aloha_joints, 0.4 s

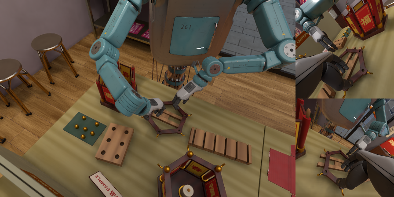R joints 52 34 -44 78 90 -98 -88, 451 -206 899, -1 0 -100, -49 87 1, 32, tips 15 24 124, 24 70 126, 6 70 125. L joints 68 19 -96 108 37 -55 42, 374 -62 869, 0 0 -100, -52 86 0, 31, tips 15 -24 124, 24 -70 125, 7 -70 125. Torso joints 342. Base. Camera 809 -261 1500, -60 5 -80, 6 100 3
[1.194, 0.330, -1.673, 1.886, 0.643, -0.959, 0.726, 0.32, 0.015, -0.024, 0.124, 0.024, -0.070, 0.125, 0.007, -0.070, 0.125, 0.907, 0.601, -0.768, 1.364, 1.568, -1.703, -1.534, 0.33, 0.015, 0.024, 0.124, 0.024, 0.070, 0.126, 0.006, 0.070, 0.125, 0.342, 0.000, 0.000, 0.000]

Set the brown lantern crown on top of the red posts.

[1.194, 0.331, -1.673, 1.887, 0.643, -0.958, 0.726, 0.33, 0.015, -0.024, 0.125, 0.024, -0.070, 0.125, 0.007, -0.070, 0.125, 0.891, 0.551, -0.801, 1.287, 1.520, -1.664, -1.601, 0.33, 0.015, 0.023, 0.124, 0.024, 0.070, 0.126, 0.006, 0.070, 0.125, 0.342, 0.000, 0.000, 0.000]
